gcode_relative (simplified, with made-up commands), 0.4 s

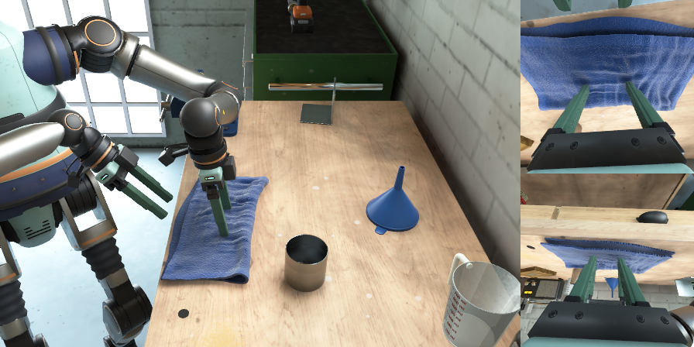R 365 195 60, 43 52 -74, -76 65 1, 40. L 438 291 29, 9 12 -99, -79 61 0, 70. Camera 1048 -87 652, -64 49 -58, 60 80 0

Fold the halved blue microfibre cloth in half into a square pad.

T1 G91 G1 X27.7 Y34.8 Z-18.5 A0.3 B-0.2 C-1.8 S39.9
T2 G91 G1 X28.0 Y13.8 Z0.4 A3.2 B-1.9 C-4.8 S40.4
